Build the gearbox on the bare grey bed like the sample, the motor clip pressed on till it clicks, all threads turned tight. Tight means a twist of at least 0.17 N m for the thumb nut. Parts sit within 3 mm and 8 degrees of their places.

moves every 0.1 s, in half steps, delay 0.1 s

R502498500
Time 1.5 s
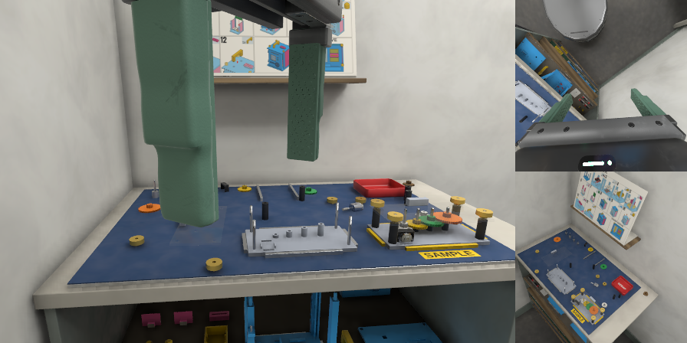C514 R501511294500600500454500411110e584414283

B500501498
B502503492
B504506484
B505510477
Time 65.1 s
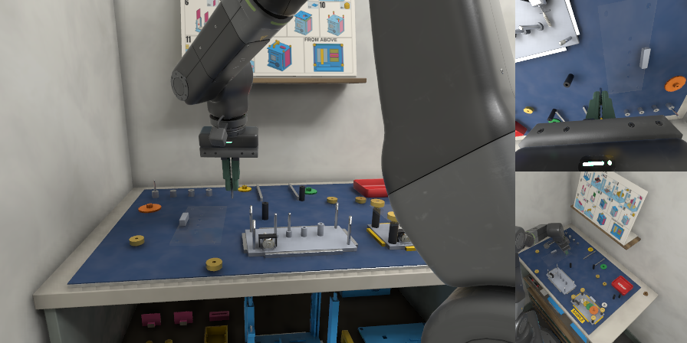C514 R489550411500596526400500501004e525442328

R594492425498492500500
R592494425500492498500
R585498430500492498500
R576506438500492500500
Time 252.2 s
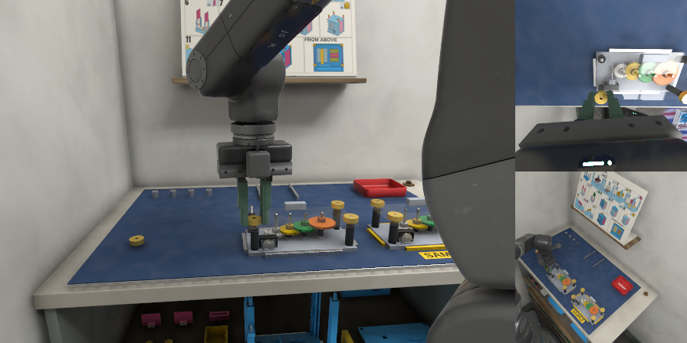C514 R499553373500600500600500509022e536437311

R502500500500620500500
R502500500500620500500
R500500500500620500500
R500500500500620500500
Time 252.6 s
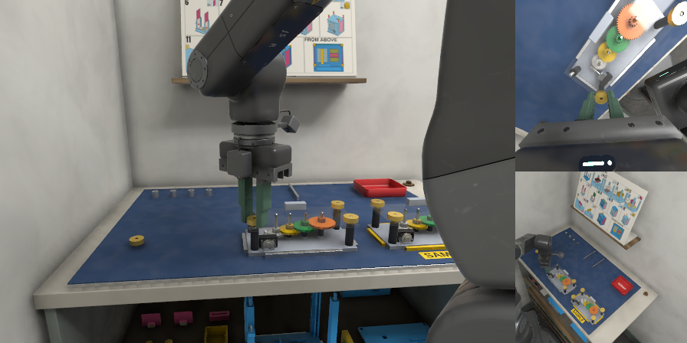C514 R499553373500600500570500429022e536437311

R500500500500618500500
R500500500500618500500
R500500500500620500500
R500500500500620500500
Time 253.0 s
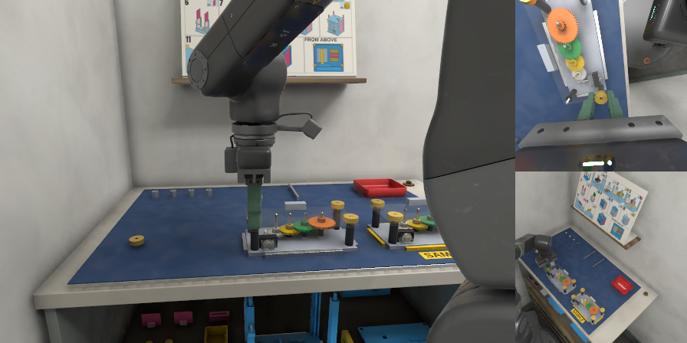C514 R499553373500600500489500401022e536437311

R500500500500620500500
R502500500500620500500
R502500502500618500500
R502500502498618500500
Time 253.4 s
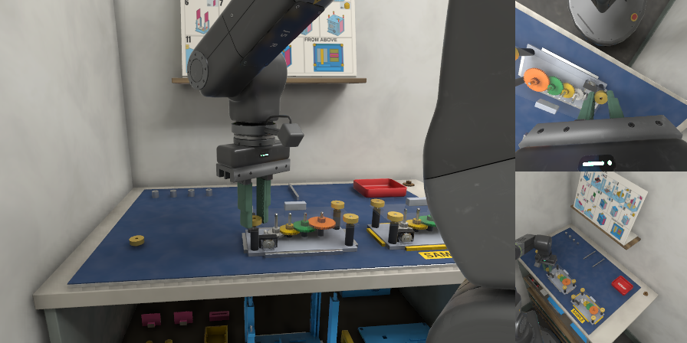C514 R499553373500600500416500446022e537437311

R502500502500620500500
R502502502500620500500
R502500502500620500500
R502500502500620500500
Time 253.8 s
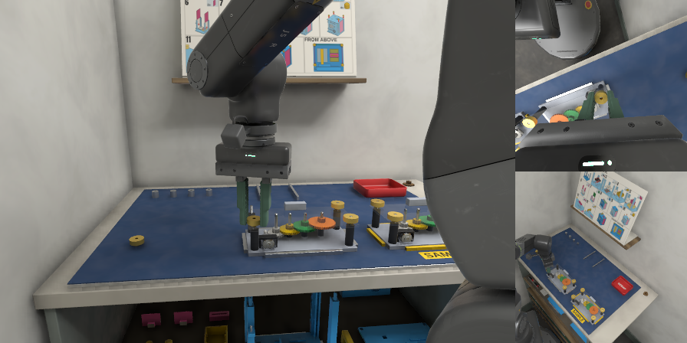C514 R499553373500600500405500531022e536437311

R502500500500618500500
R502500500500618500500
R502500500500620500500
R502500500500620500500
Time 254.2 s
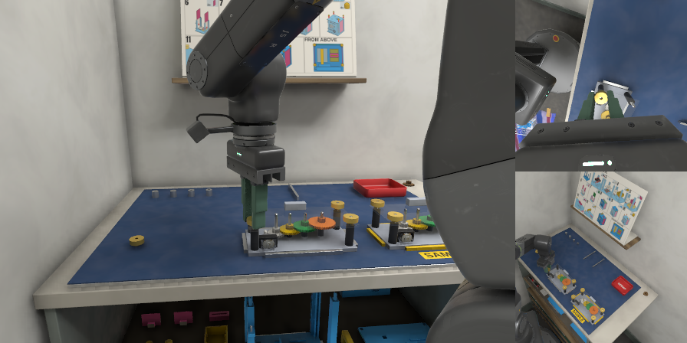C514 R499553373500600500463499593022e536437311

R502500500498620500500
R502500500498612500500
R502500500500570500500
R502500500500526500500
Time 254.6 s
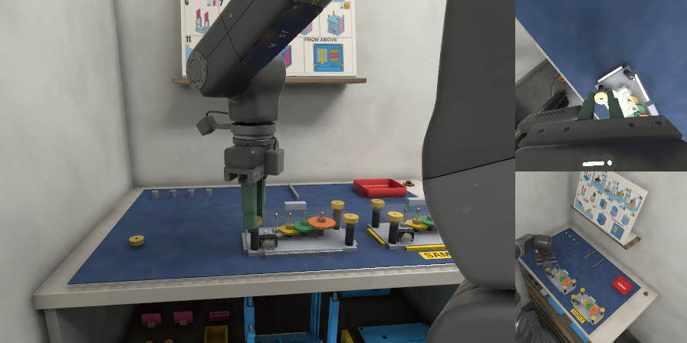C514 R499553373500600500544500590022e536437311

hold
hold
R502500500500500500510
R502500500500494500508
R502500500500456500500
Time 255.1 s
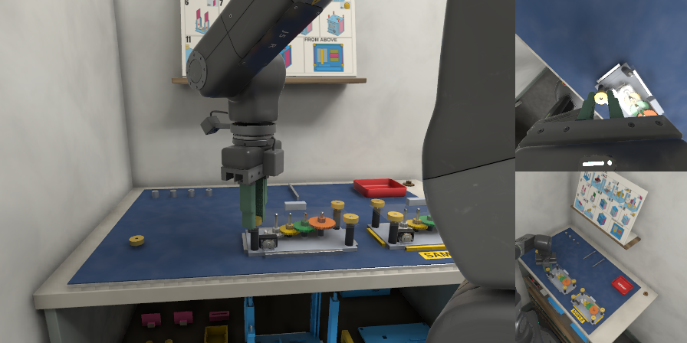C514 R499553373500600500548500588022e536437311

R502500500500412500500
R502500500500390500500
R502500498500386500500
R502500498500386500500
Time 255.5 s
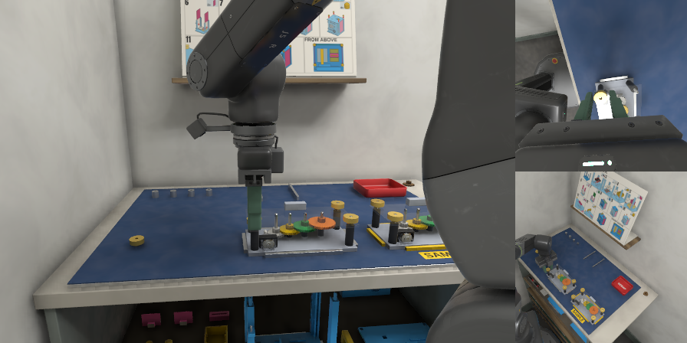C514 R499553373500600500486500599030e536437311

R502500500500386500500
R500500500500386500500
R500498500500386500500
R502498500500386500500
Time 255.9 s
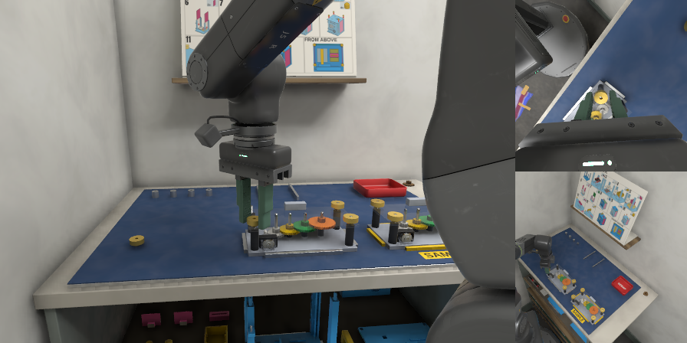C514 R499553373500600500416500555030e536437311

R502500500500386500500
R500500498498386500500
R500500498498386500500
R502498500500388500500
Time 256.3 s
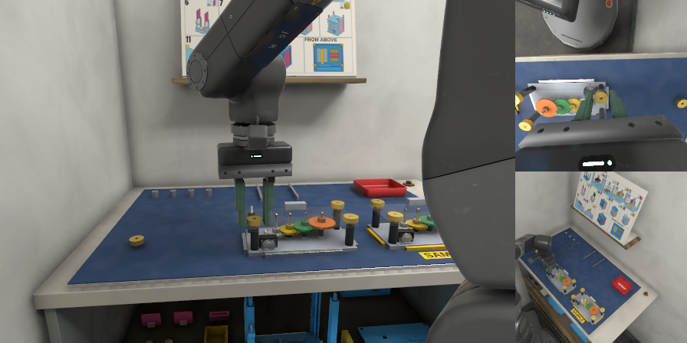C514 R499553373500600500404500474030e536437311

R502498500500388502500
R502500498500386502500
R502500498500386500500
R502500500500386500500
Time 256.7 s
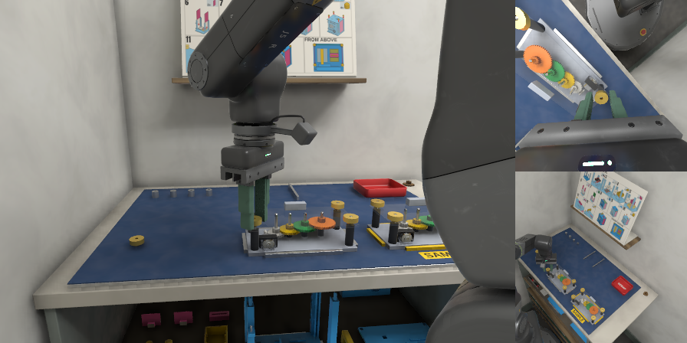C514 R499553373500600500455499411030e536437311

R500500500500386500500
R500500500500386500500
R502498498502386500500
R502498500500386502500
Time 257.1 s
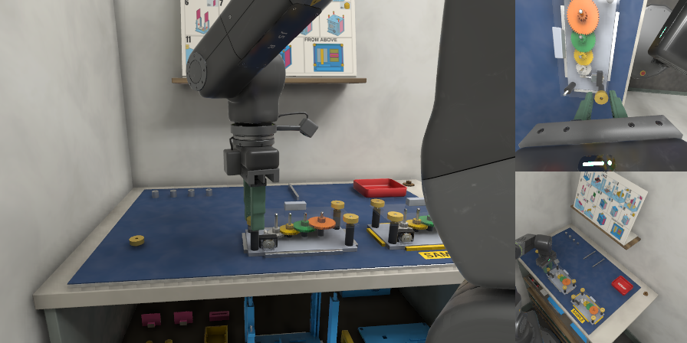C514 R499553373500600500538499407030e536437312

R502498500500386502500
R500500500500386500500
R502500498502386500500
R502500498500386500500
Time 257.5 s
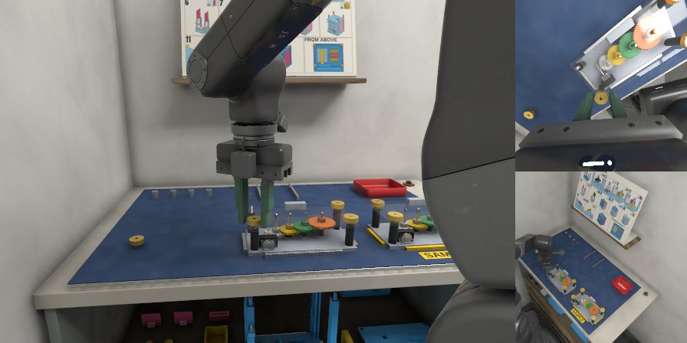C514 R499553373500600500594500467030e536437311

R502498500500394500485
R500500500500432500500
R500500500500480500500
R502500498500542500500
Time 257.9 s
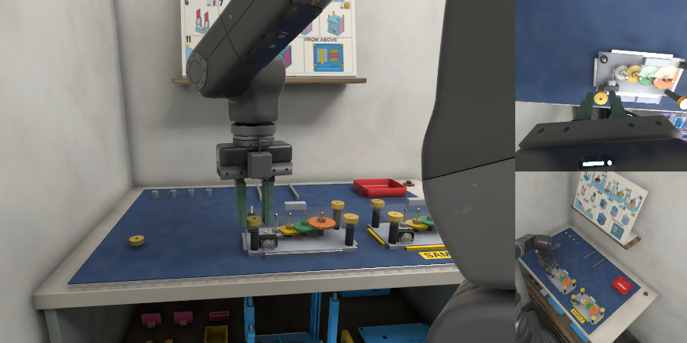C514 R499553373501600500596499527023e536437311

R502500500500590500500
R502500500500610500500
R502500500500614500491
R502500500500614500500
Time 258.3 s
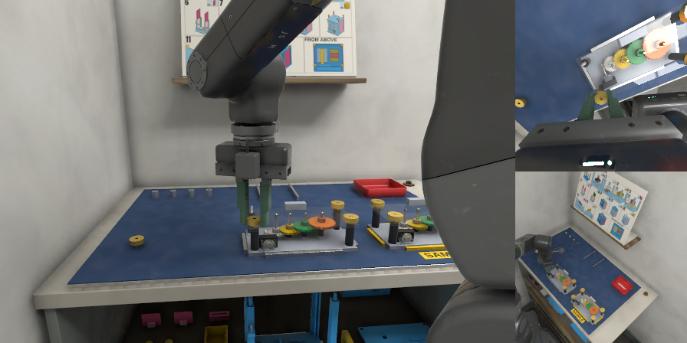C514 R499553373500600500594500465022e536437311

R500500500500614500500
R500500500500614500500
R500500500500614500500
R500500500500614500500
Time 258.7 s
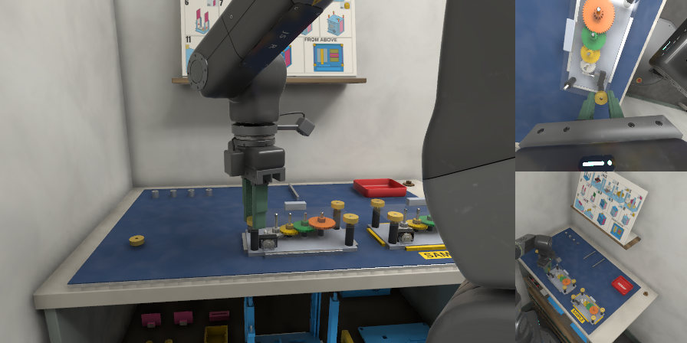C514 R499553373500600500535500406022e536437311

R500500500500614500500
R500500500500614500500
R500500500500614500500
R500500500500614500500
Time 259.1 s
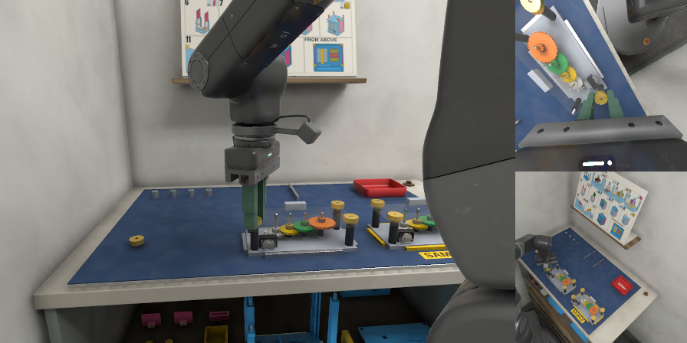C514 R499553373500600500453500412022e536437311

R502500502500614500500
R502500502500614500500
R502500502498614500500
R502500502500612500500
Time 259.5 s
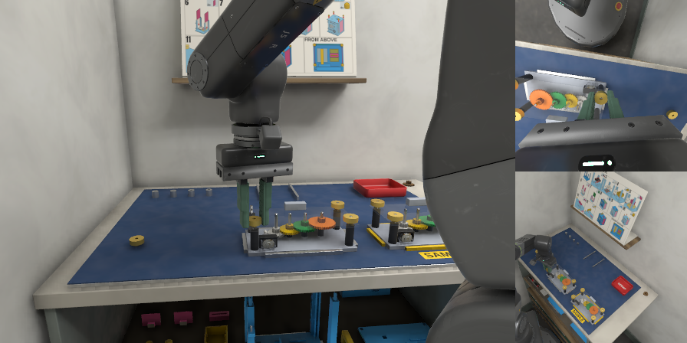C514 R499553373500600500403500476022e536437311

R502500502500614500500
R502500502500614500500
R502500502500614500500
R502500500500614500500
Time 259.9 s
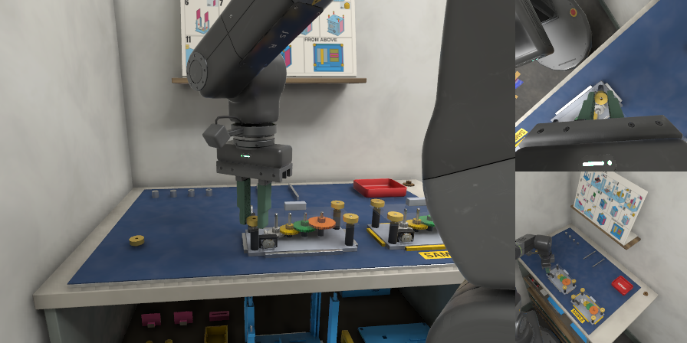C514 R499553373500600500418500557022e536437311

R504500501500614500500
R504500501500614500500
R504500501500614500500
R504500501498614500500
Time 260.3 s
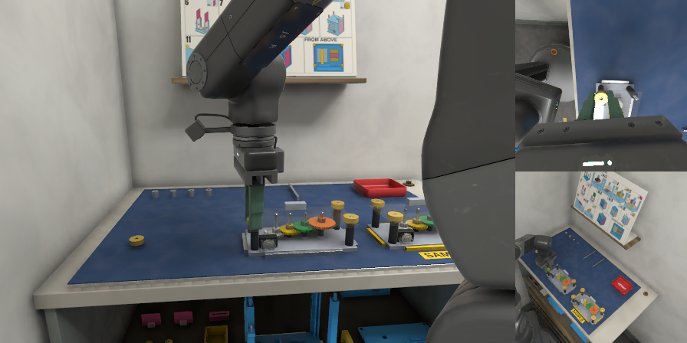C514 R499553373500600501488499599022e536437311

R504500501498606500500
R504500501500566500500
R504500501500524500500
hold
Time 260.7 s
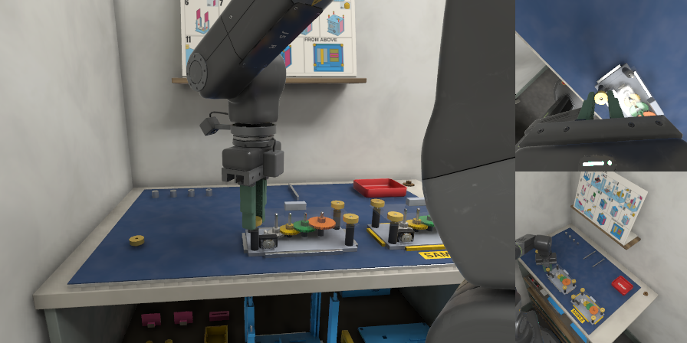C514 R499553373500600500547500588022e536437311

hold
R504498501500502500510
R504498501500494500508
R504500501500454500500
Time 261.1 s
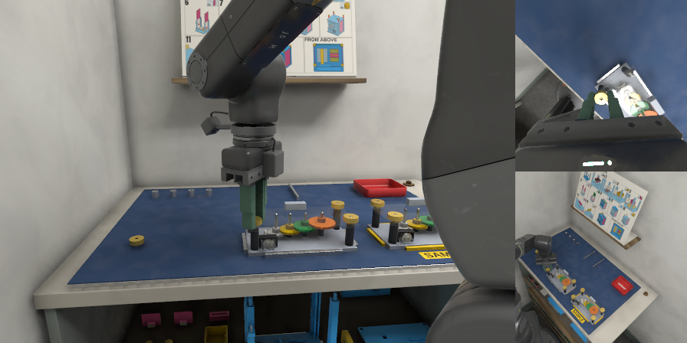C514 R499553373500600500548500588022e536437311

R504500501500410500500
R502500498500390500500
R500498498500386500500
R500498500500386500500
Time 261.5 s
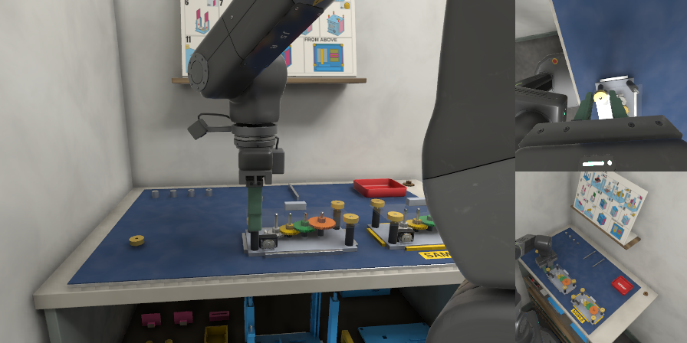C514 R499553373500600500486500599030e536437311

R502500500500386500500
R502500498500386500500
R502500498500386500500
R500498500500386500500
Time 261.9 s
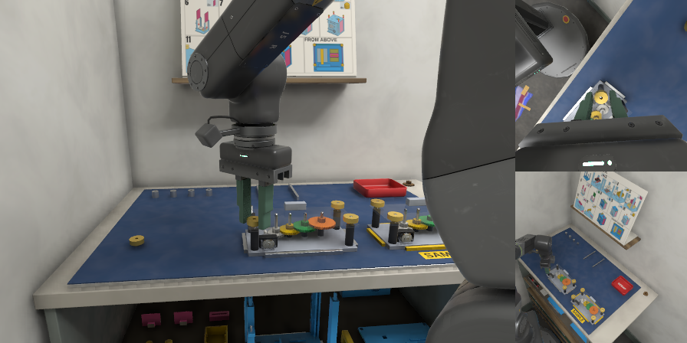C514 R499553373500600500416500555030e536437311

R500500500500386500500
R502500500500386500500
R502500498500386500500
R502498498500388500500
